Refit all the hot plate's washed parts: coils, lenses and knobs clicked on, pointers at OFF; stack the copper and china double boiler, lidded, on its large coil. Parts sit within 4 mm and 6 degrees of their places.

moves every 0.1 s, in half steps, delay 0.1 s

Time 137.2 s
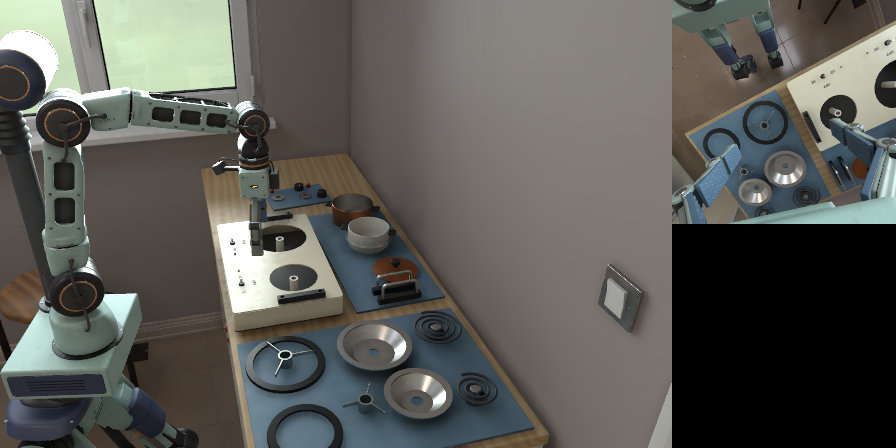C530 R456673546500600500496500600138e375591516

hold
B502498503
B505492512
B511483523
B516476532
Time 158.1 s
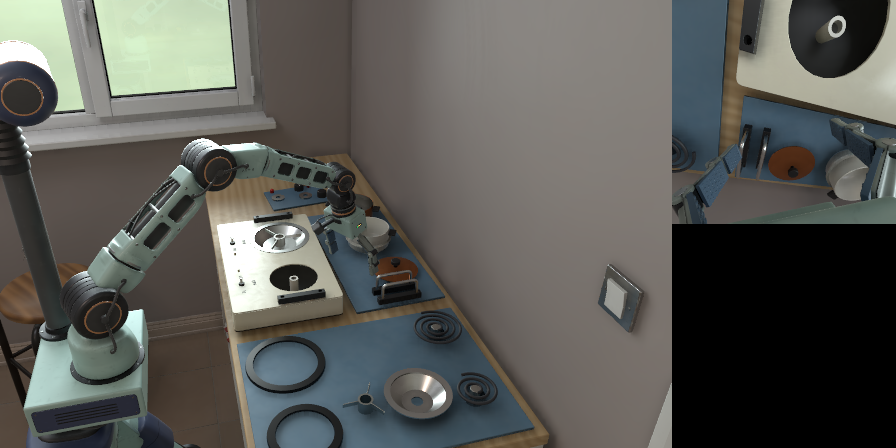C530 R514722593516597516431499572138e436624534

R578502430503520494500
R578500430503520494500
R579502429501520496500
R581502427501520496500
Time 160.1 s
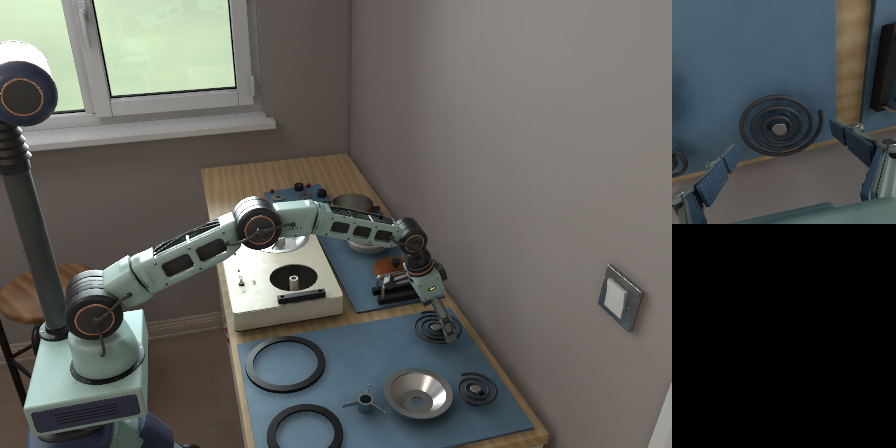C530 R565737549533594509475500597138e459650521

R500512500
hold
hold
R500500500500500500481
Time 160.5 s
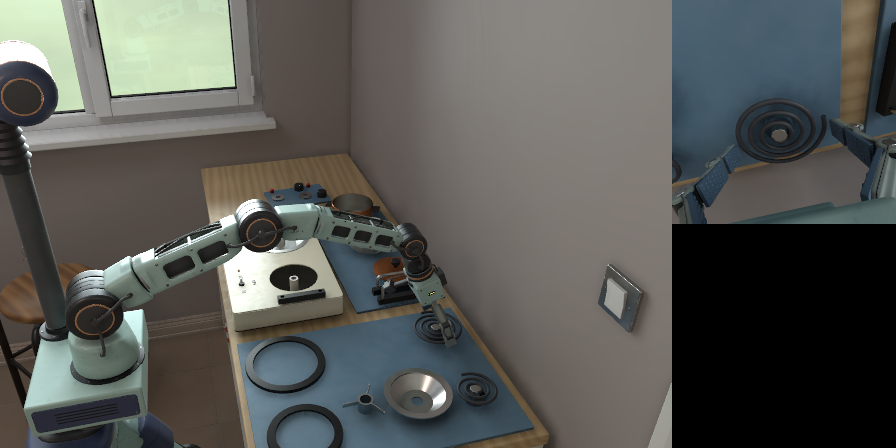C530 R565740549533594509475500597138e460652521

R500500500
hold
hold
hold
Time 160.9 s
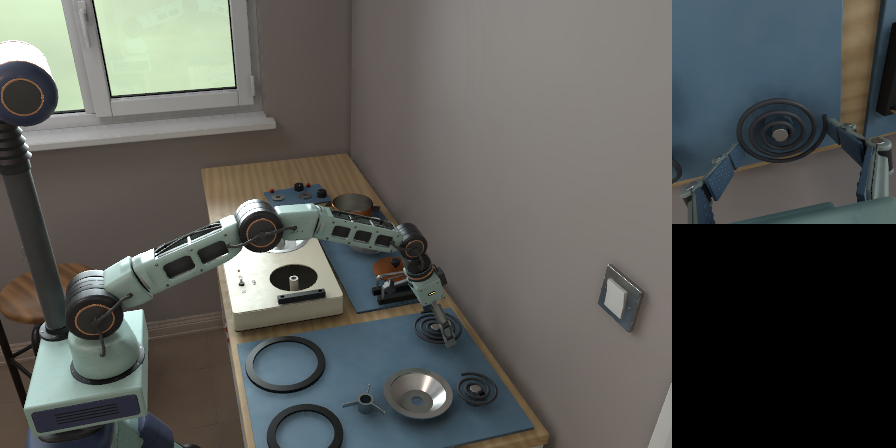C530 R565740549533594509475500597128e460652521

hold
hold
hold
R499480501
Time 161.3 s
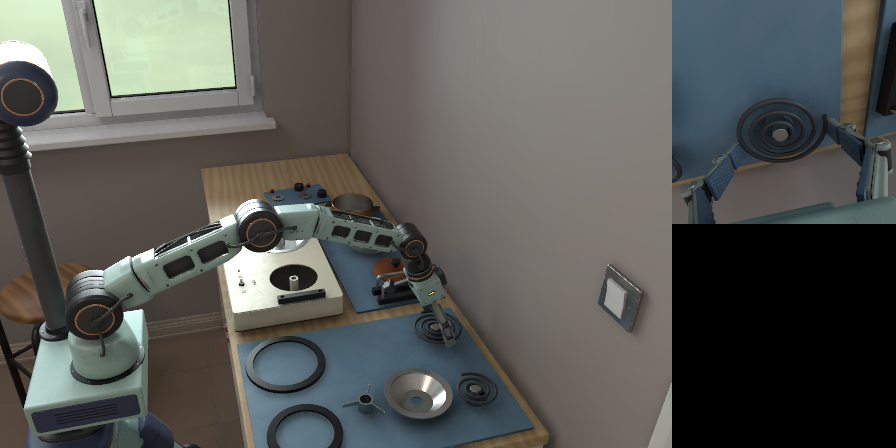C530 R565740549533594509475500597128e460652521

R497458503
R485430513
R471420528
R449438546
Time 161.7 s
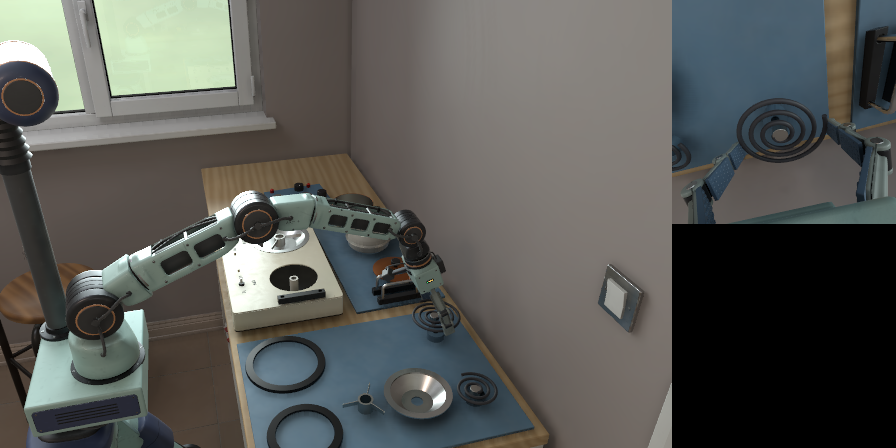C530 R563729551533594509475499597127e458647521

R432466562
R422484572
R422490572
R421494574
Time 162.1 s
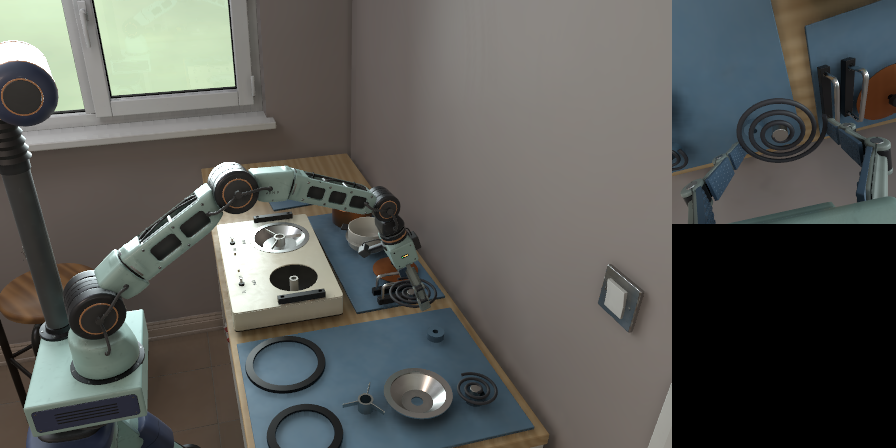C530 R548723565533594509475500597127e448633528

R422494572
R422494572e446474540
R422492572
R421492574
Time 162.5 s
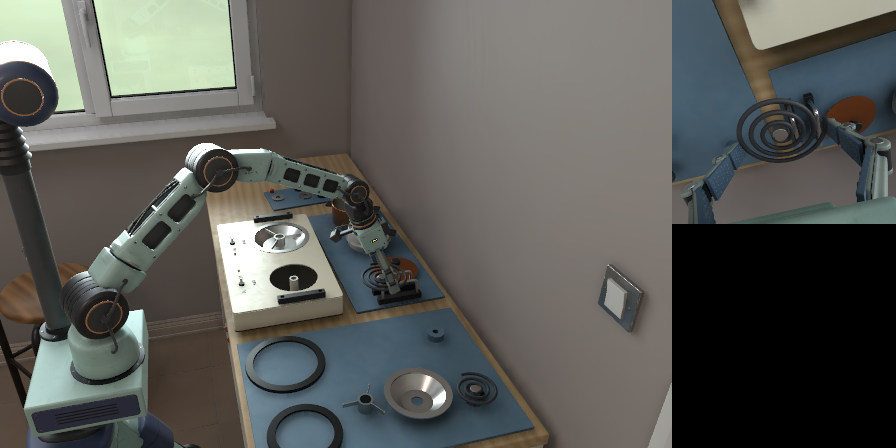C530 R531722580533594509475500597127e436626536

R421492574
R421494574
R421494574
R421494571
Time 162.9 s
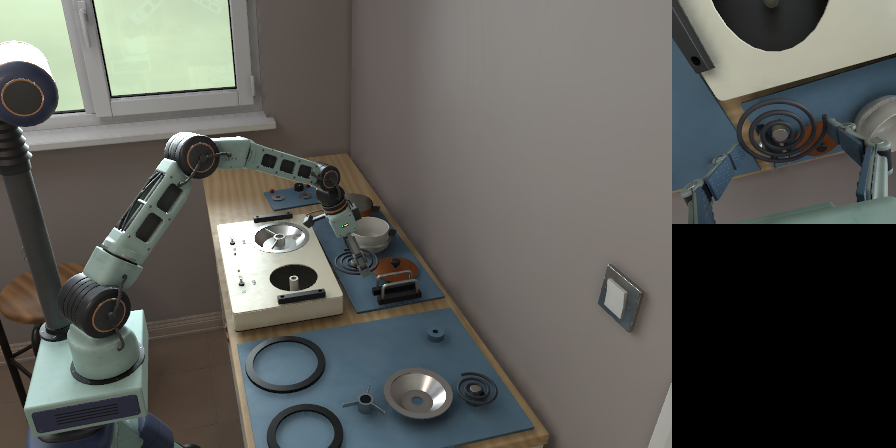C530 R513720597533594509475500597127e425622544

R421494574
R419492575
R421494574
R422494572
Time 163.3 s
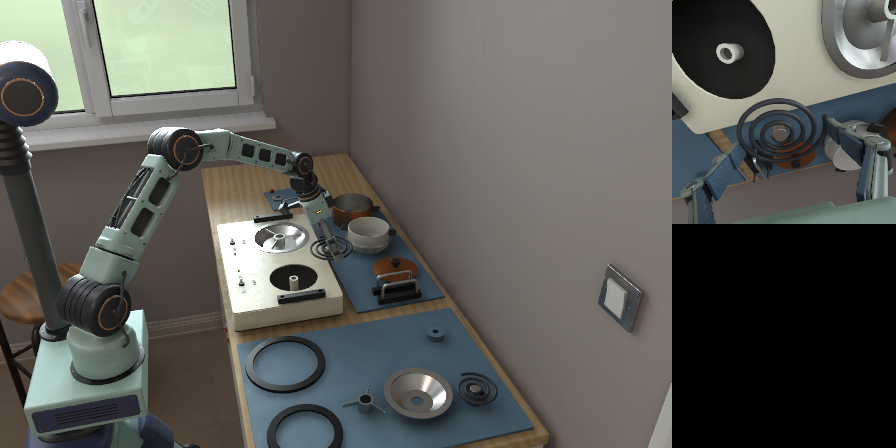C530 R496719613533594508475500597127e415621550

R421494574
R421494574500498500500
R419494575
R421494574
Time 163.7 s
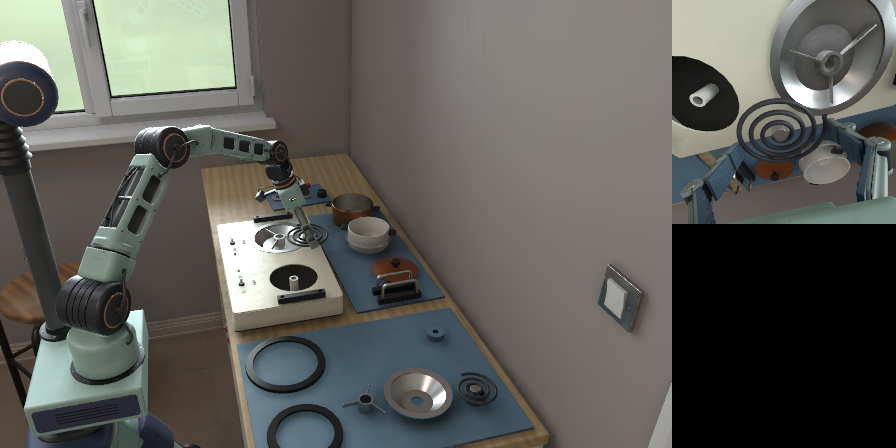C530 R479718629533594508475500597127e406623557

R424496571
R429506565
R440520556
R463532534
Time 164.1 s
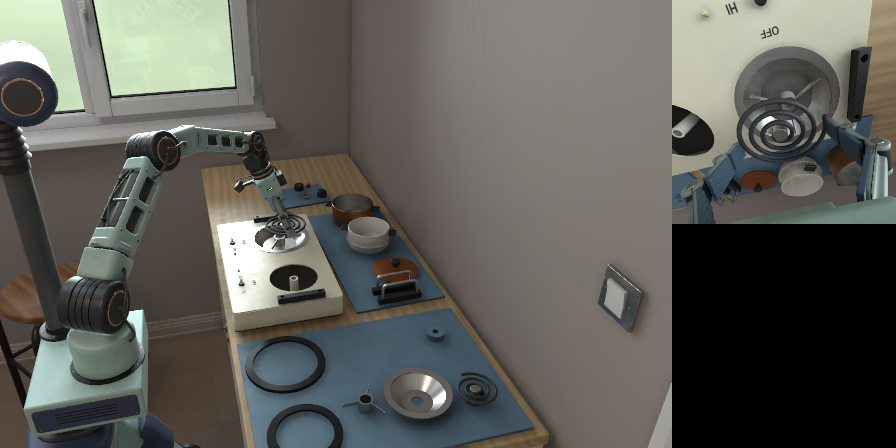C530 R462719644533594508475500597127e398628564

R485536513
R500524500
hold
hold
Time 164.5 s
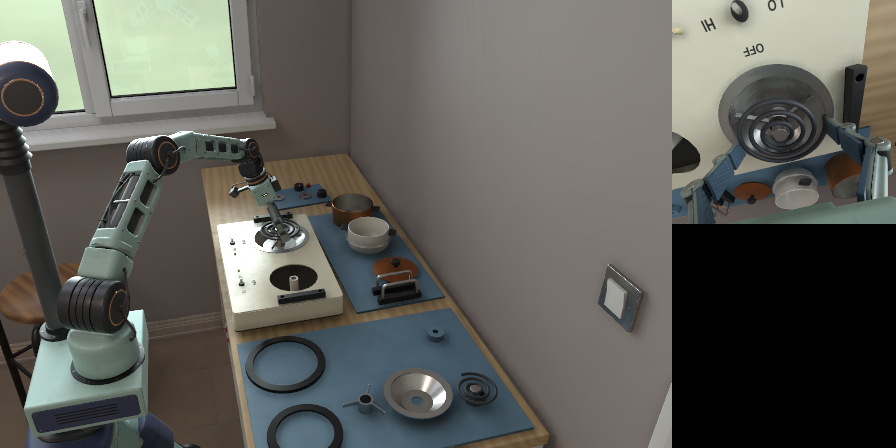C530 R459725647533594509475500597127e397633567

hold
R500504500
R501510499
R501514499
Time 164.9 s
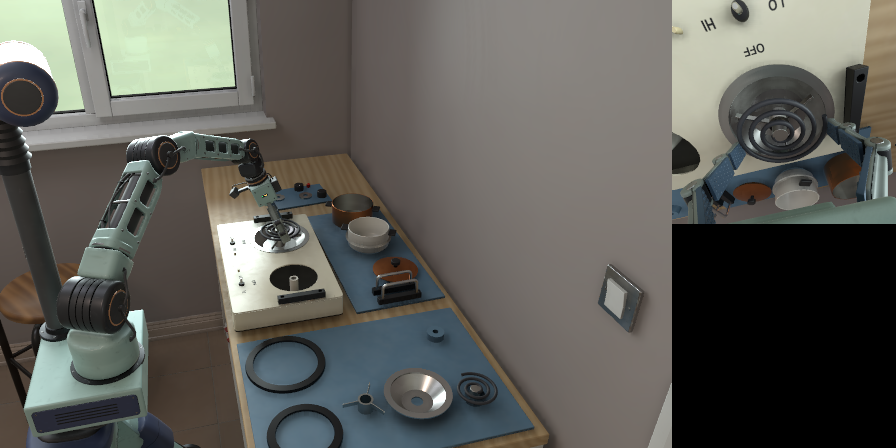C530 R459726647533594509474500597127e397633567

R499512499
R499512499
R500510500
R500506500
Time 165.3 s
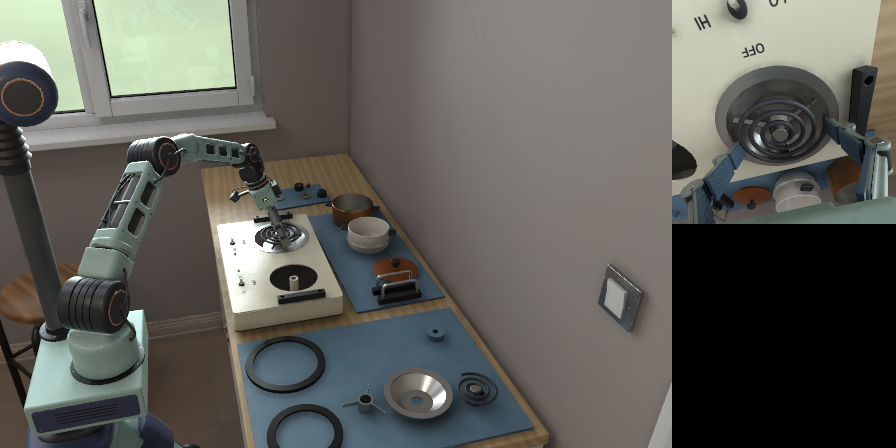C530 R459729647533594509475500597127e397634568

hold
hold
R500500500500500500510
hold
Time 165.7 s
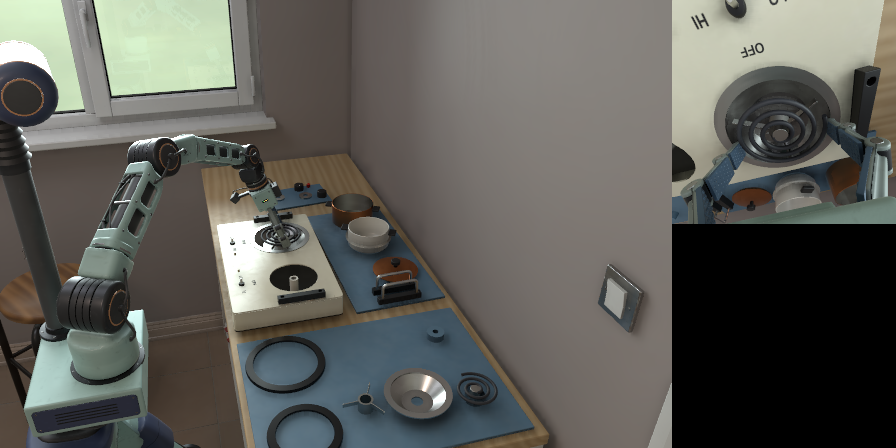C530 R459729647533594509474500597128e397634568

hold
hold
R500494500
R497484500
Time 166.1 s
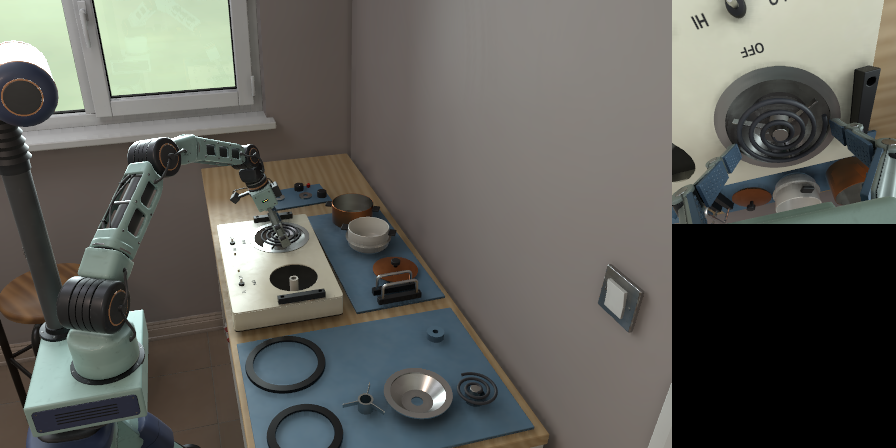C530 R459729647533594509475500597138e397634568

R497476500
R497476500
R499484501
R500492500
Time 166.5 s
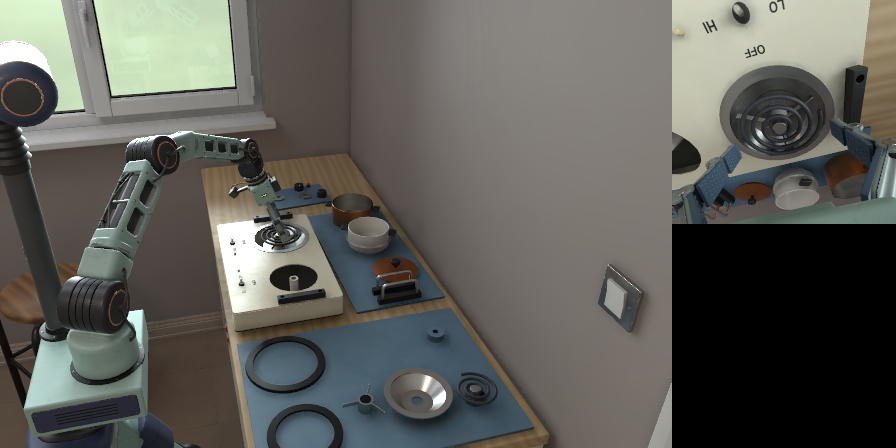C530 R459725647533594509474500597138e397632567

R500498500
hold
R500500500500500500473
hold
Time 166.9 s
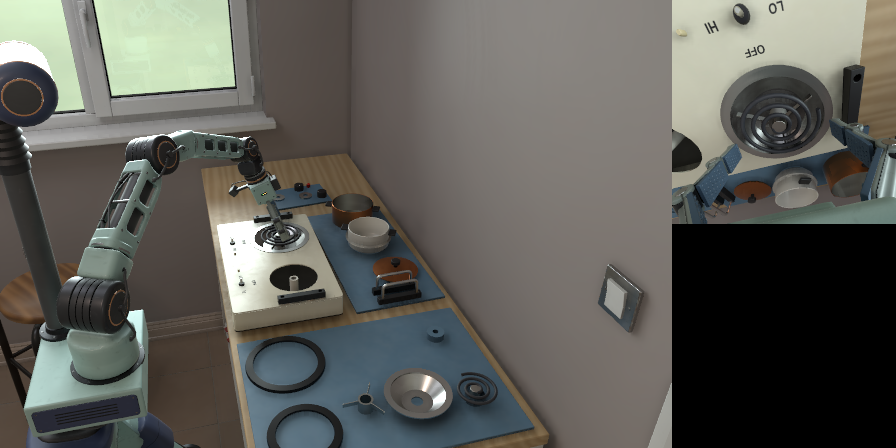C530 R459724647533594509474500597138e397632567

hold
hold
hold
hold
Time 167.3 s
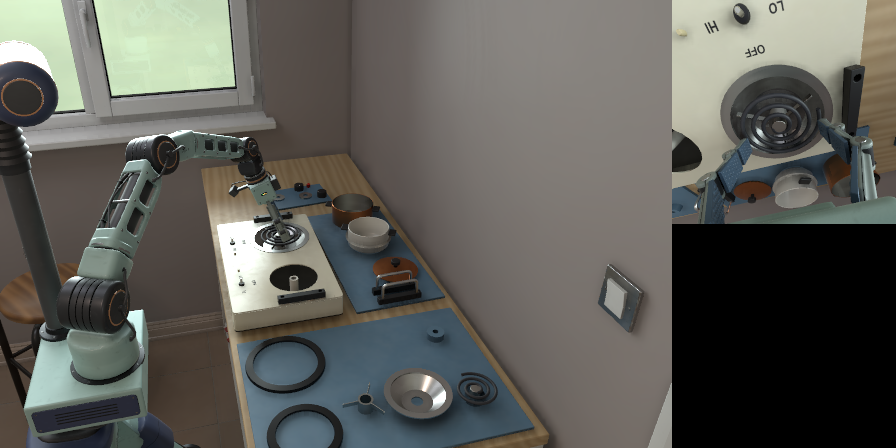C530 R459724647533594509474500597111e397632567

R500508500
R501520501
R504530501
R506534500
R506540500
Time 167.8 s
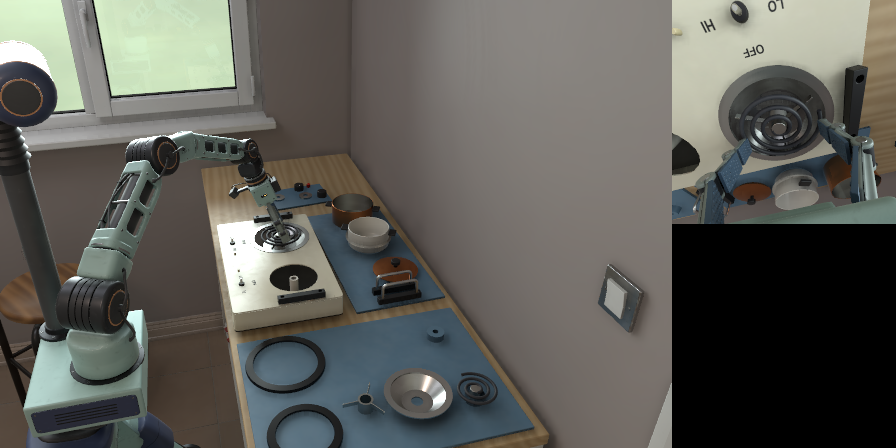C530 R459725647533594509474500597112e397633567

R506540500
hold
hold
R503524500499500501510
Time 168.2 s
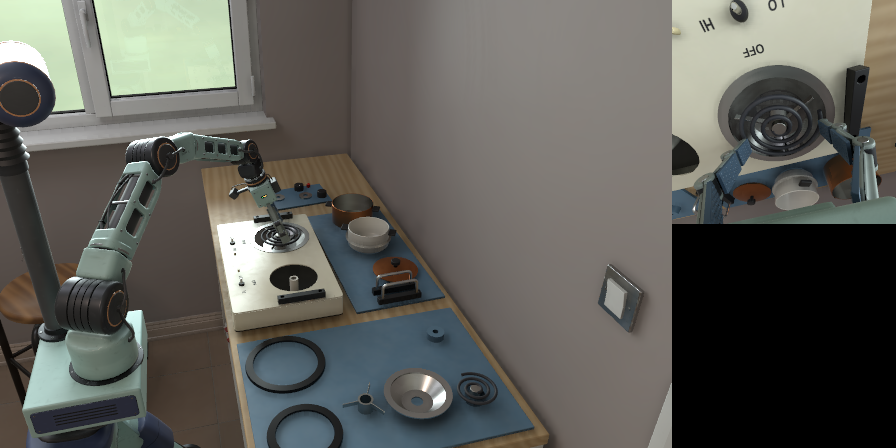C530 R459726647533594509474500597113e397634568

R503512500
R500498500
R496480499501500499513
R497482500
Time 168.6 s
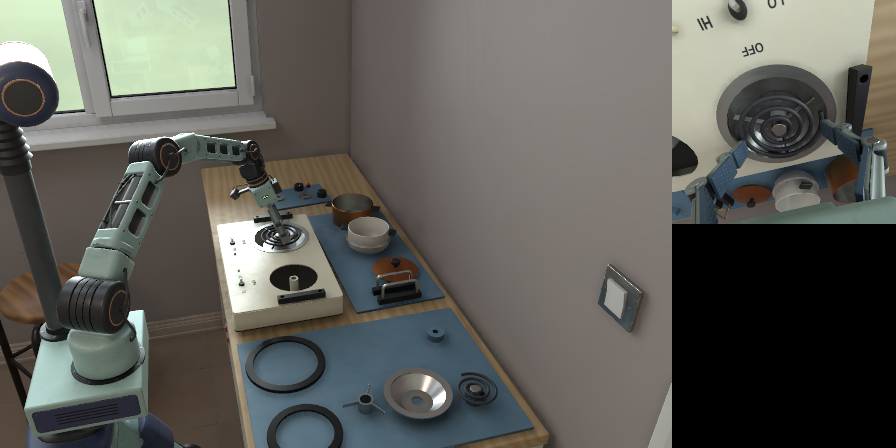C530 R459726647532594508474500597123e397634568

R500494500
hold
hold
R500510500
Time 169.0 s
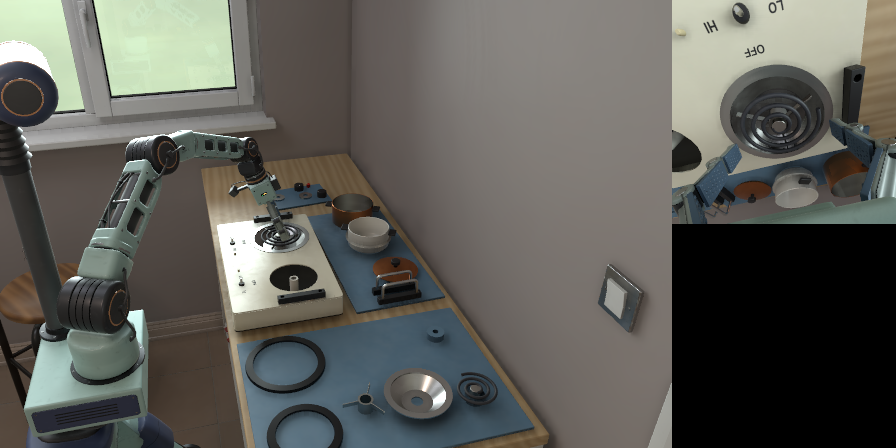C530 R459724647533594509474500597138e397632567

R501520499
R501526499
R503522500
R501514501
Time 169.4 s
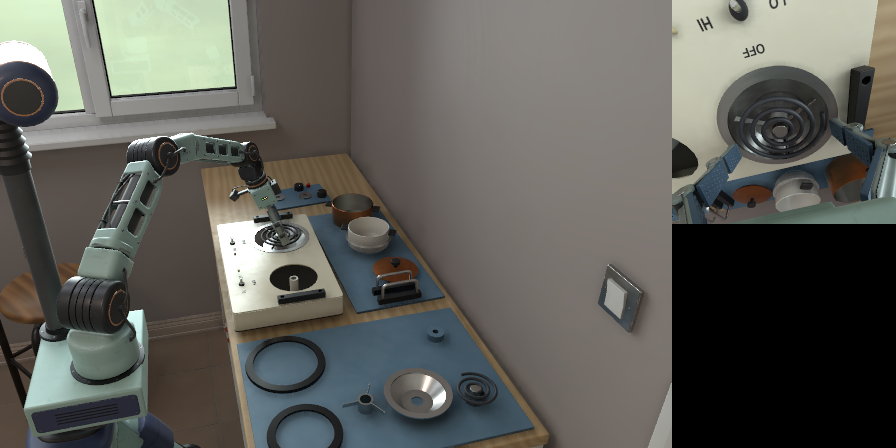C530 R459728647533594509474500597137e397633568

hold
hold
R500498500500500500481
hold
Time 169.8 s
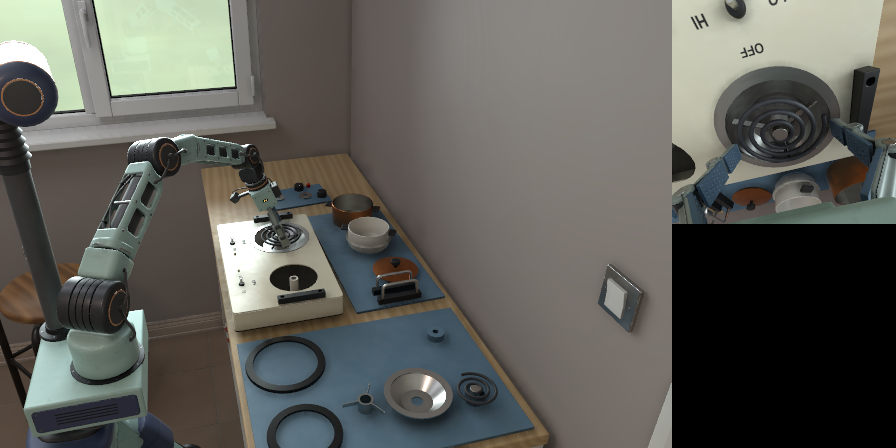C530 R459729647533594509474500597137e397634568

R500500500
hold
hold
hold
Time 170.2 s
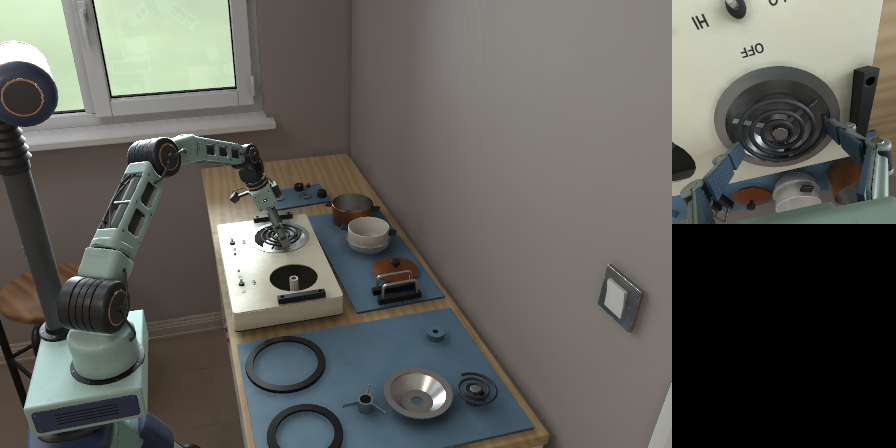C530 R459729647533594509474500597128e397634568

hold
R500498500
R500496500
R500494500
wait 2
R500494500500500500510
hold
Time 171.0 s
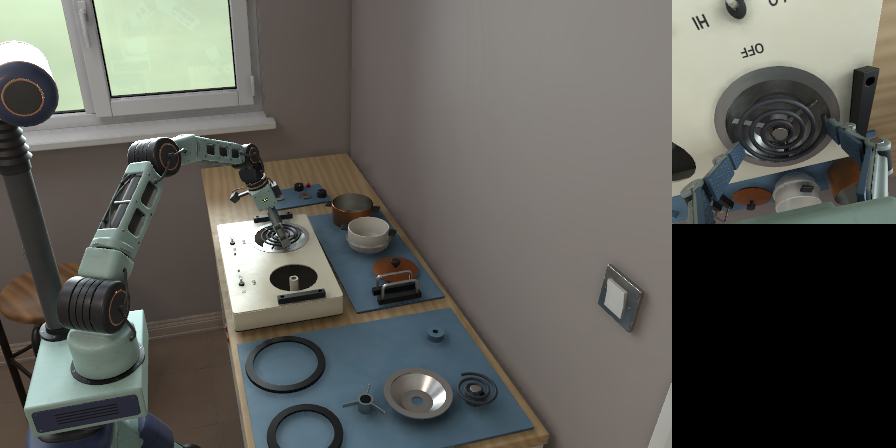C530 R459729647533594509474500597128e397634568

hold
hold
R499492499
R499472499
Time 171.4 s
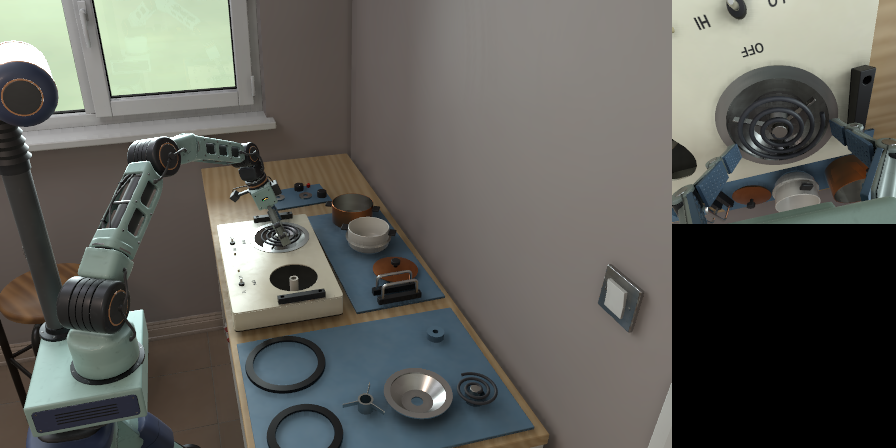C530 R459728647533594509474500597138e397634568

R501458484499500501460
R501456457497498506460
R500468426498496509460
R502484401498494509460e496428442
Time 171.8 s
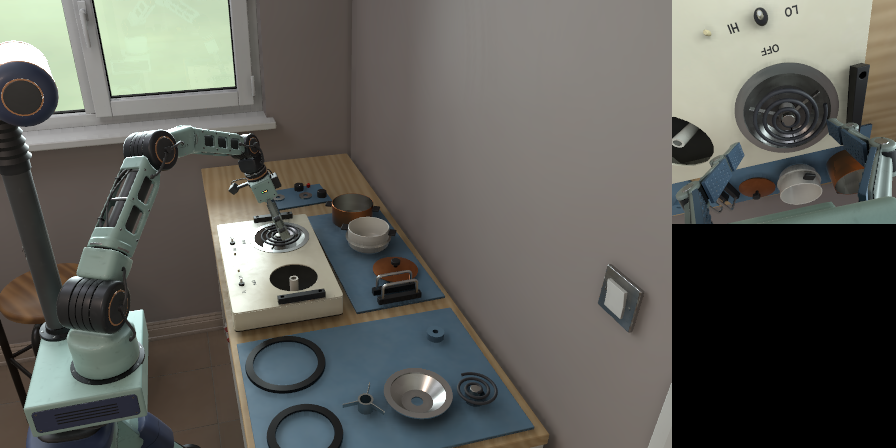C530 R459719641531595508473500596126e397628564

R503496391498494509460
R501498390496496510460
R500500388496496510460
R500500388496496510460
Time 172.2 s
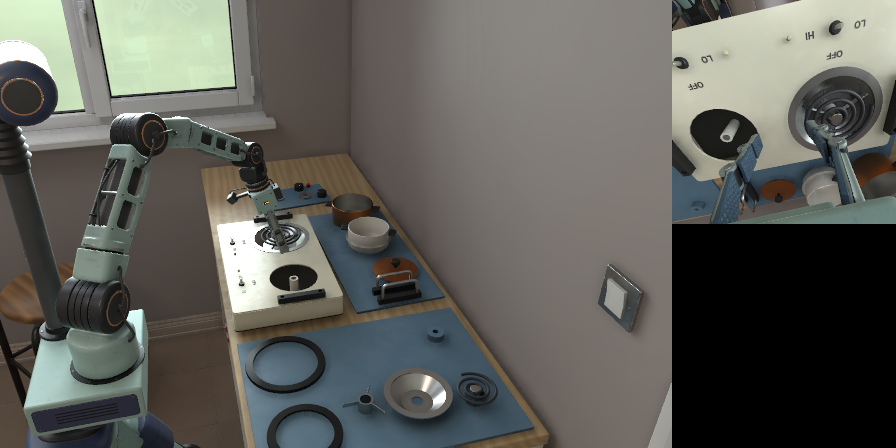C530 R460718617524597508469500595070e397613550

R501498390495496509471
R501498390495496509500
R501500387496496510500
R501500390496496510500
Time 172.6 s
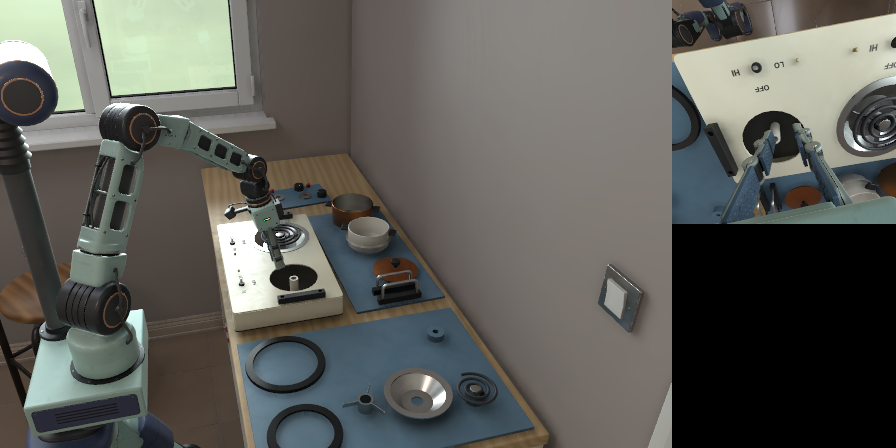C530 R460718592517598507466499594034e398603535

R503500388493496510500
R501498390495494509500
R501500390495494509500
R501500387495496509500
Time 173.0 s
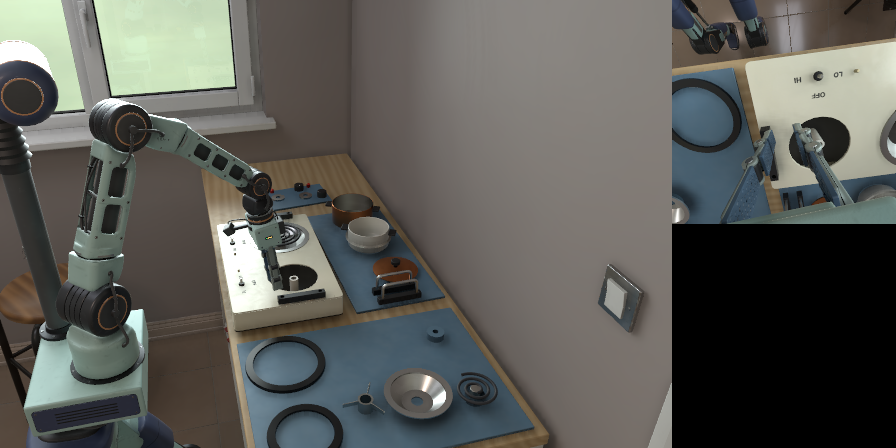C530 R460718568511599505462499592034e398597521

R501514395493496510500
R500536405493494510500
R501558425493494510500
R500570459495496509500e540520534
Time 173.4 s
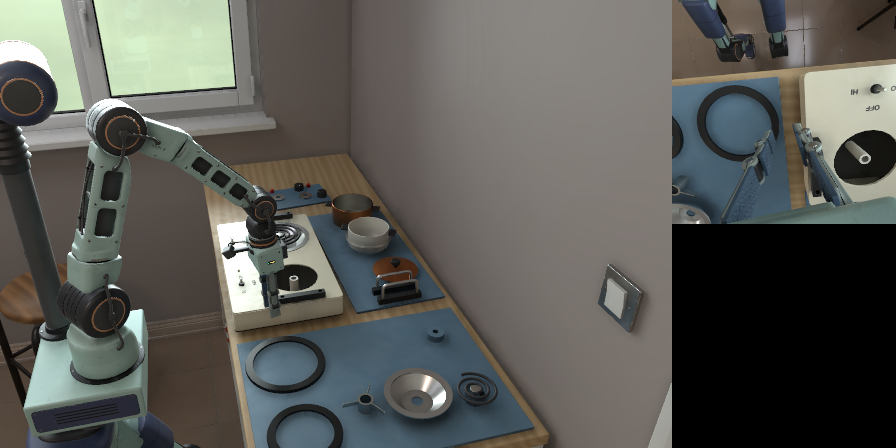C530 R460723546503600502458499591034e399595513

R499566486
R500554497
R501532499500500500500
R500514500
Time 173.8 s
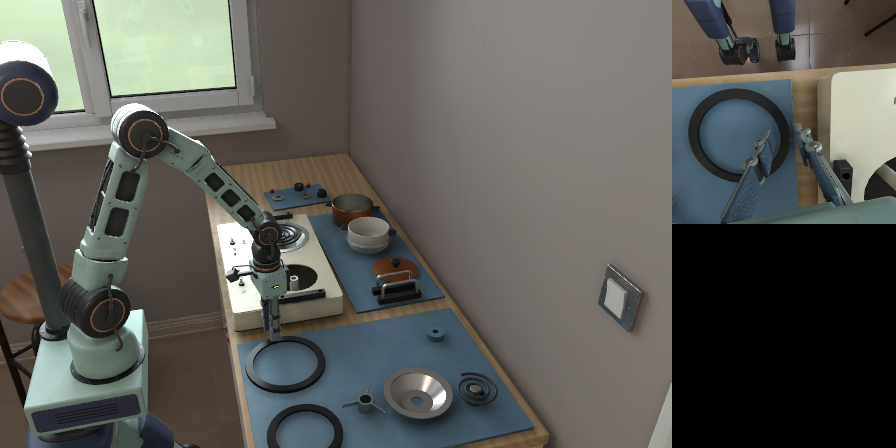C530 R460736542500600500457500590034e407599520

hold
hold
hold
R501510499
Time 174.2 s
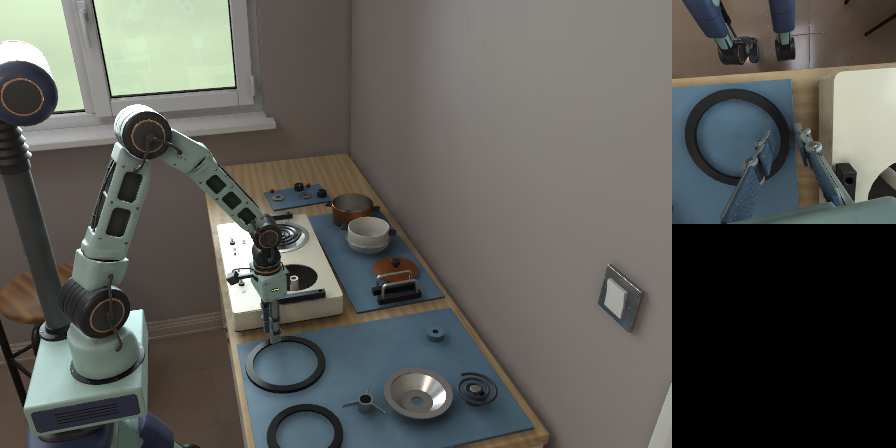C530 R460737542500600501457500590034e409600520

R501520499
R500522500
R500518500
R500510500
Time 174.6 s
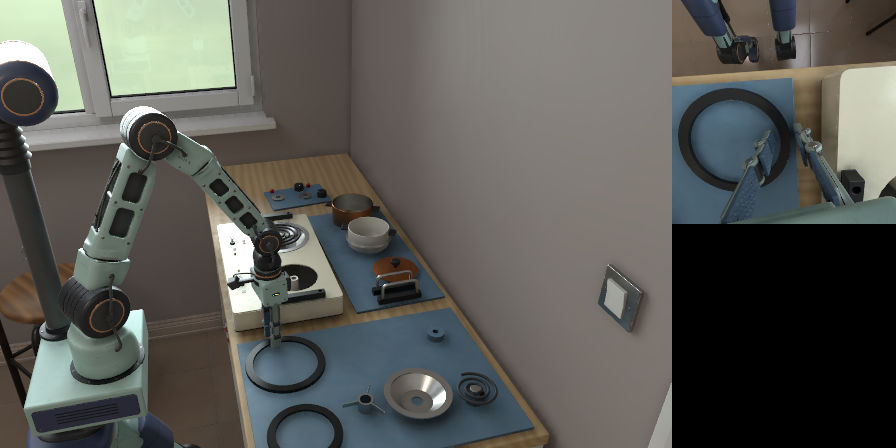C530 R460741542500600500457500590034e411601522

R500504500
hold
R500500500500500500475
hold
hold
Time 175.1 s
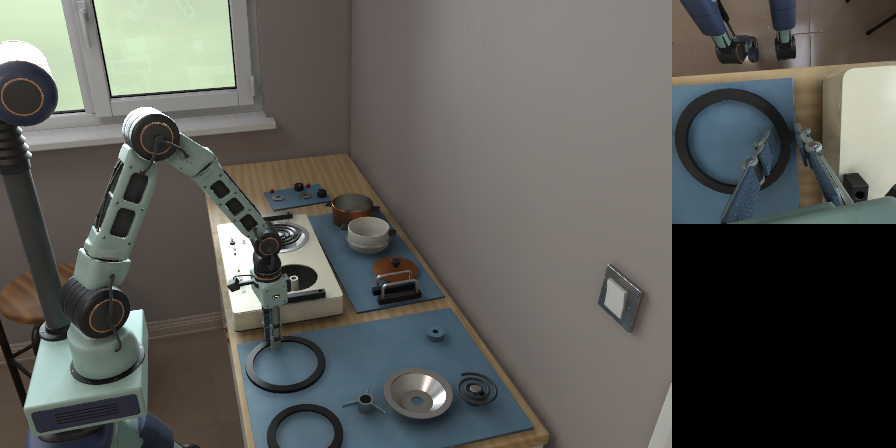C530 R460742542500600501457500590033e412602522

hold
hold
hold
hold
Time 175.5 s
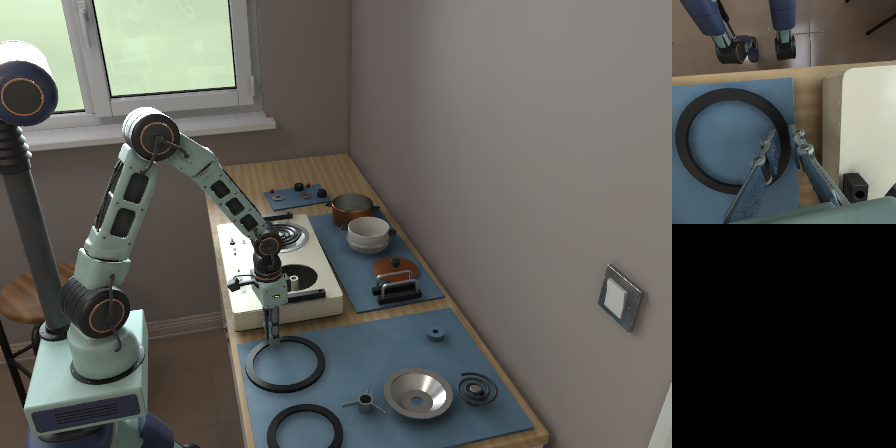C530 R460742542500600501457499590017e412602522

hold
R500480500500496500500
R499456501500492500500
R498430511500482500500
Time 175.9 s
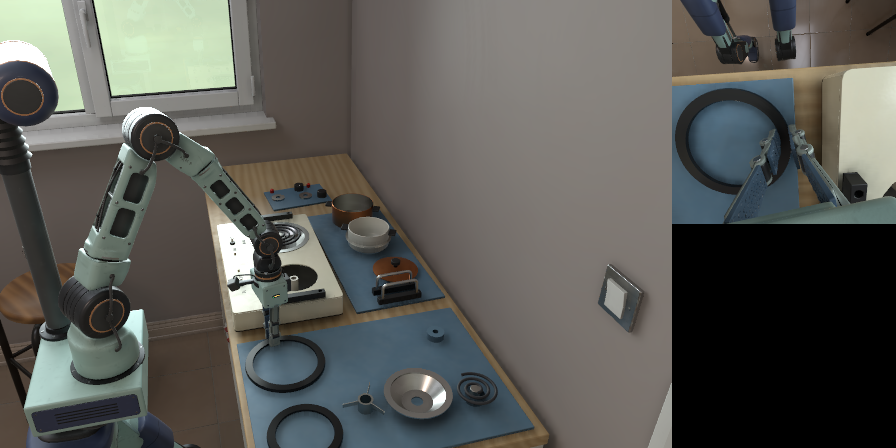C530 R460741542500600501456499590017e411601522

R497414524497472500500
R490416546497466500500
R484430567500464500500
R479454587500466500500
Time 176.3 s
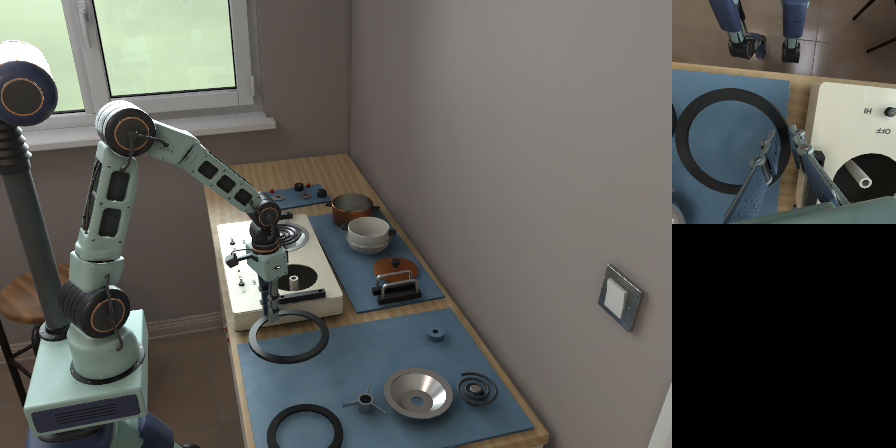C530 R459724548500600500440500580017e402596515

R477474599500468500500
R476492603500470500500
R473500606501472501500
R473502606501472501500
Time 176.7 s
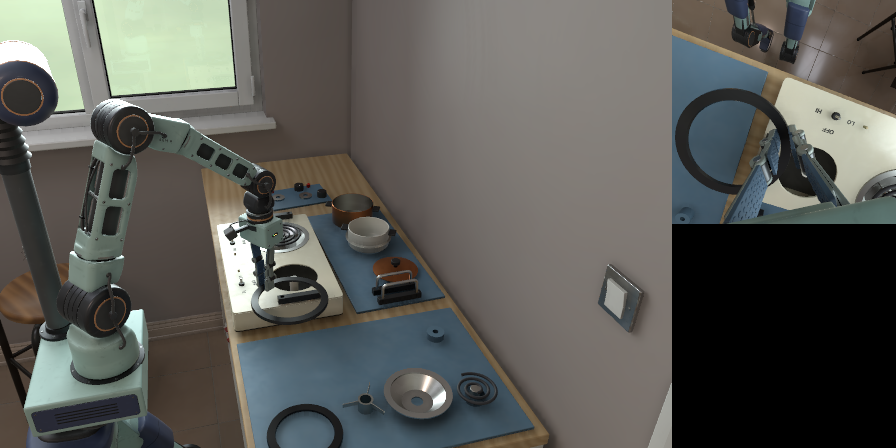C530 R454717568500600500422501562017e401597520

R476502606501472501500
R477504604503474500500e505528556
R476504606501474499500
R474502604501472499500
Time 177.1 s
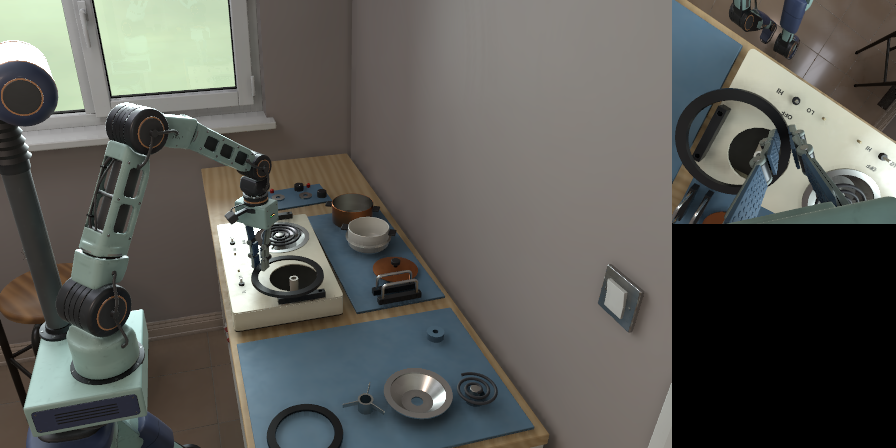C530 R449717591499600500411499545017e403603532

R473502606503472500500
R476502606503472500500
R474502604501472499500
R473502606501474499500
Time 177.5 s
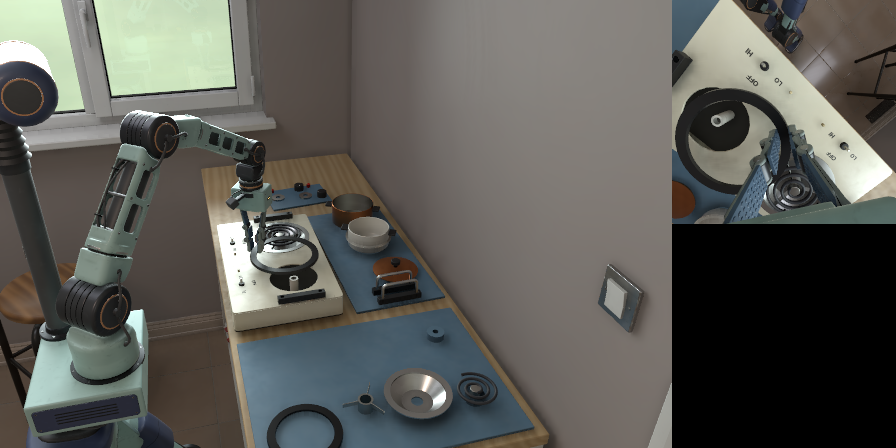C530 R443717614499600500403500525017e405611545

R476504603501474499500
R478508600503472500500
R481516589501474501500
R488526554503482500500
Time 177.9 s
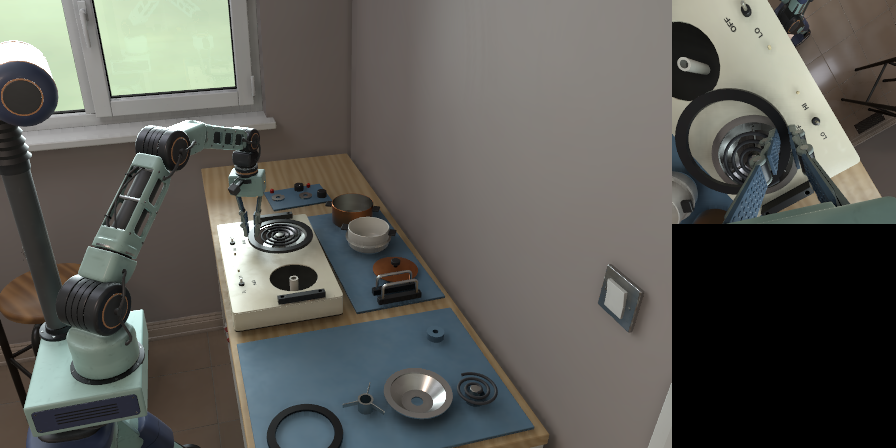C530 R437719639499600500400499501017e407630562

R495534523503490500500
R499520504503496500500
R501506501
hold
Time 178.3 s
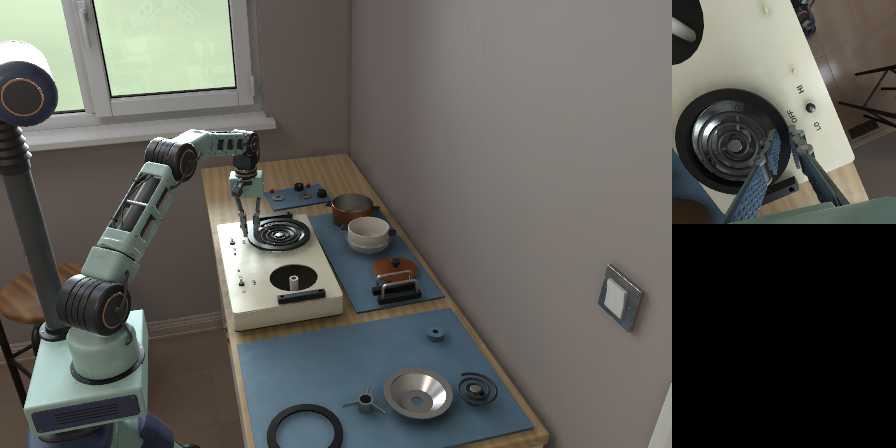C530 R436724644499600500400499495017e408633564

hold
R500508500
R499514499
hold
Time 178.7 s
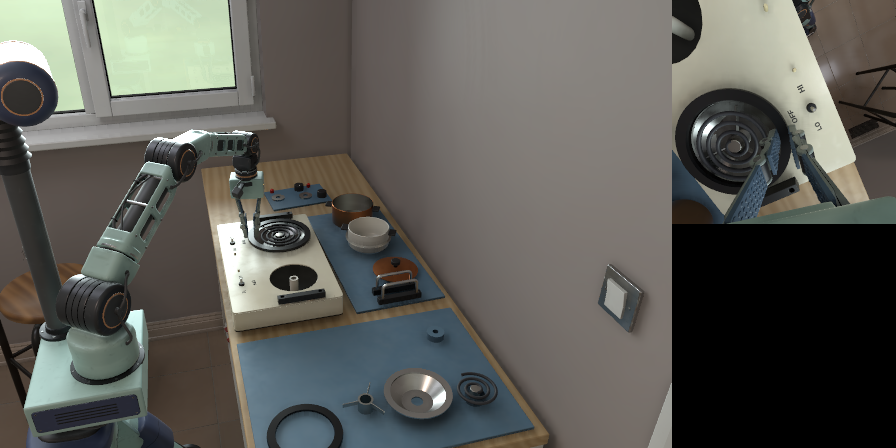C530 R436725644499600500400499495017e408633564

R500502500
hold
hold
R500500500500500500510
R500500500500500500509
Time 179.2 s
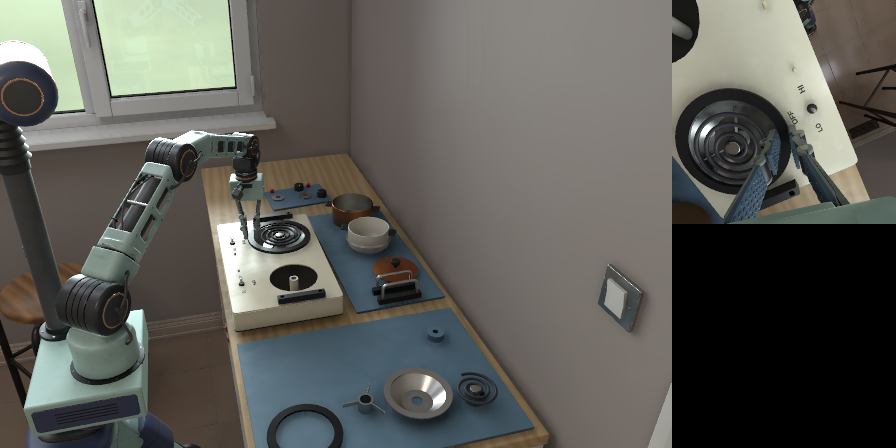C530 R436726644499600500400499495017e408633564

hold
hold
R500490500500500500504
R501470499500502500500
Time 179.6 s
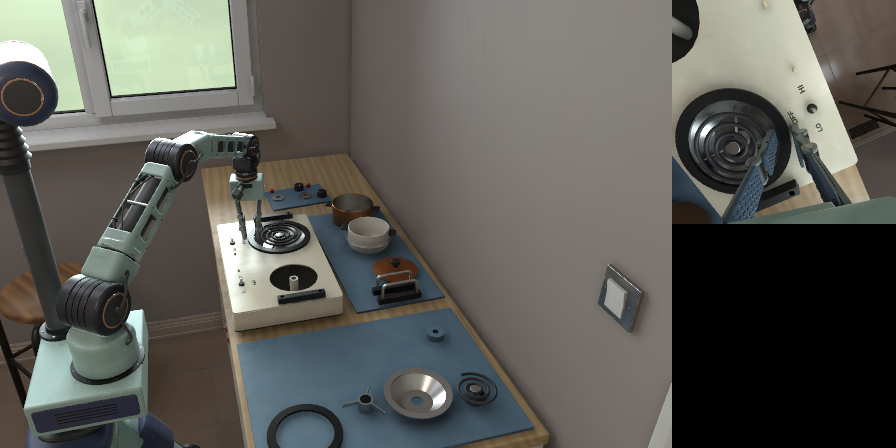C530 R436726644499600500400499495026e408634564

R509456484500506500500
R528452458500510500500
R546462436500514500500
R558482420500514500500
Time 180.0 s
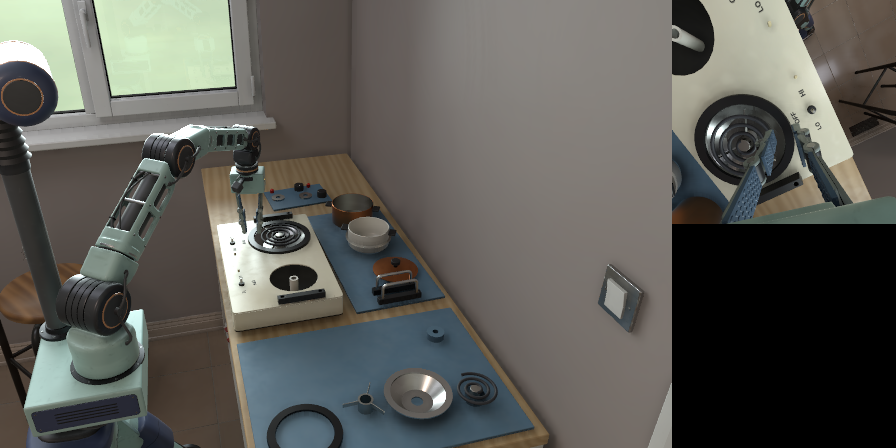C530 R438718640499600500400499499030e408628560

R560500411499514499500
R560504411499512499500e510462454
R560504411499512501500e510468457
R560504411499514501500
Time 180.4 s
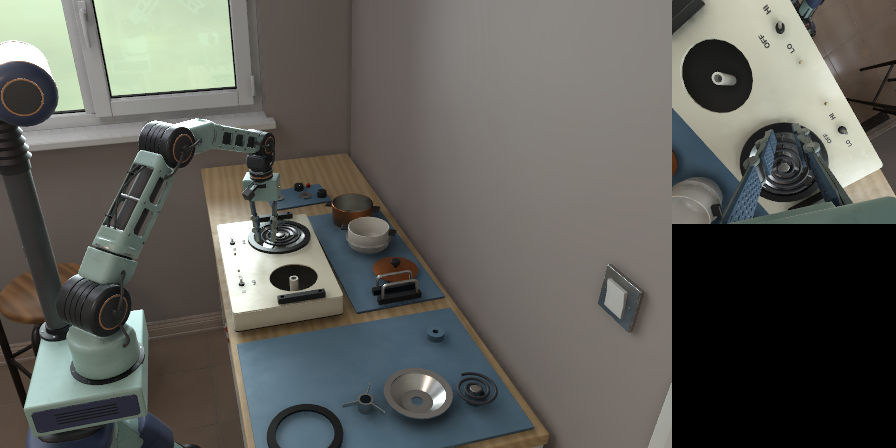C530 R451716622500600501400500509030e411618549

R562502410500514500500
R560502408499512499500
R562502410497512500500
R562504413499512501500
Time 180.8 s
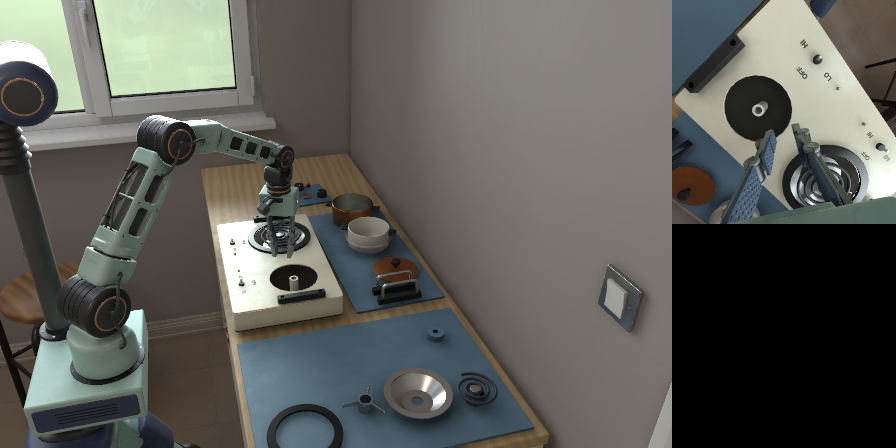C530 R464717602500600501402500519030e414612539

R560504411500514500500
R559504410499514499500
R562504410499514499500
R559504413500512500500
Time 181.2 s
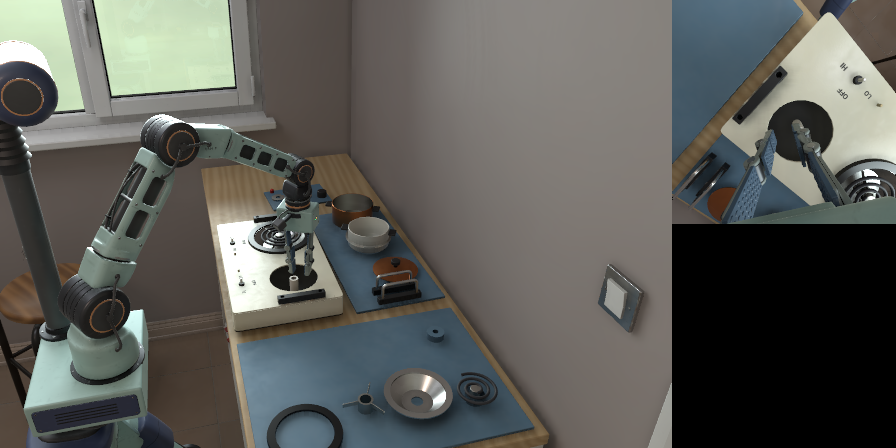C530 R478718582500600501404500529030e418609531

R562502410500512500500
R560502411499512499500
R562504410497514500500
R560504411499514501500
